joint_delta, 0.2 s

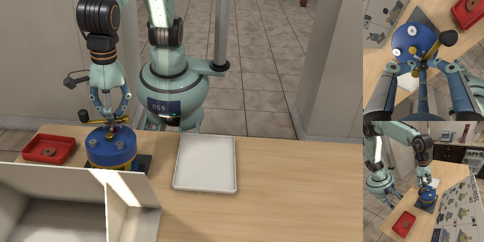R joints -1 20 76 -1 73 163, 531 2 186, 0 -1 -100, -95 -31 0, 19, tips 0 -17 147, 15 8 147, -16 7 146. Torso joints 158. Base. Camera 1197 334 661, -80 -18 -57, -22 98 0

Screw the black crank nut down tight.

R500498497500503325505t500496500i503501500m497502500
